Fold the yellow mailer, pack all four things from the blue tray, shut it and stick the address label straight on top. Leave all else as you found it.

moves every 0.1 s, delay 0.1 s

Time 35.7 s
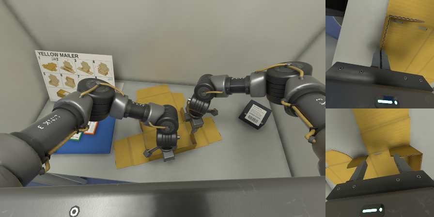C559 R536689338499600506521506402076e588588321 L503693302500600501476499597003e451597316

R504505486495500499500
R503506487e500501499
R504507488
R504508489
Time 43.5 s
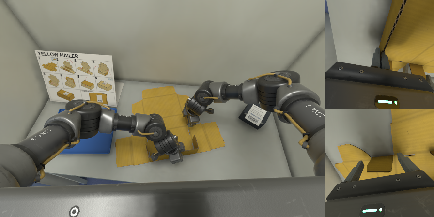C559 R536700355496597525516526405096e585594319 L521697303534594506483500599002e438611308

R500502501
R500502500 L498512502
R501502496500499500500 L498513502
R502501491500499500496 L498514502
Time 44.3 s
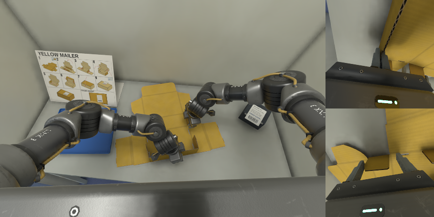C559 R536697351495596526517526405089e588593318 L521697303535594506483500599002e438611308

R505488484494499499500
R505490481494500499495
R506492479492500498500
R506494479491500498500e500493503
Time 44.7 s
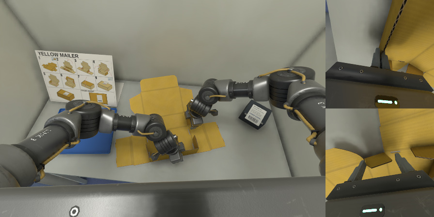C559 R537691346496598521517521404083e591590319 L522697303535594506483500599002e438611308

R505499485e499496502
R504502492e499498501
hold
R503505497
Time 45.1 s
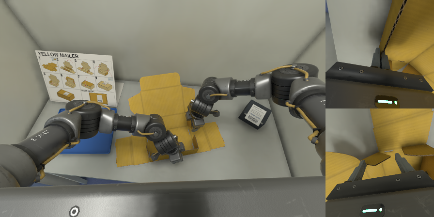C559 R538689342497599516517517403083e592588320 L522697303535594506483500599002e438611308

hold
R503504493496499499496
R503502485493500498500
R504501479491500498493
R505503478491500498500
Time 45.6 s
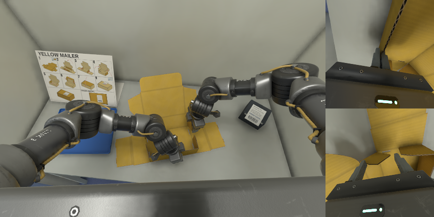C559 R538688339498599513517513402076e592588320 L522697303535594506483500599002e438611308

R506506480492500499500
R506507482492500499500
R506509484492500498500
R505510486493500498500
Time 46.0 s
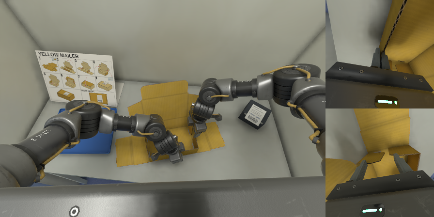C559 R539688332499600505517506402076e593588320 L521697303535594506483500599002e438611308

R504511488
R504511491
R503512494
R503515494
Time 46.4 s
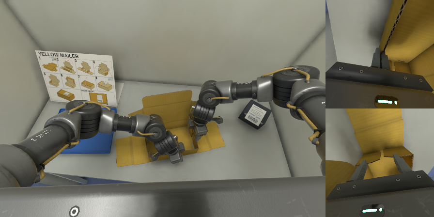C559 R540689328499600503517503401075e593589319 L522697303535594507483499599002e438611308

R503517494
hold
hold
L498510502499500501528
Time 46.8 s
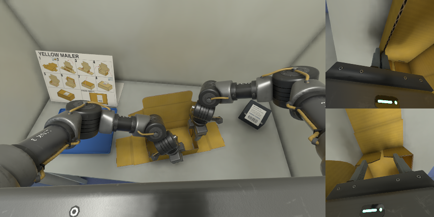C559 R540689329500600503517503401074e593589320 L522697304535594507483499599002e439611308

L498505501
L499498501
L498487501500501500515
L492476499
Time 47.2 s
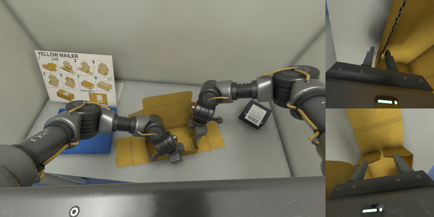C559 R540689328499600502517502401074e593589319 L521697303534594506483500599036e438611307

L486465499500501501500e486482514
L474462499502508503500e480475518
L461469499504516505494e475472518
L450481498506525508500
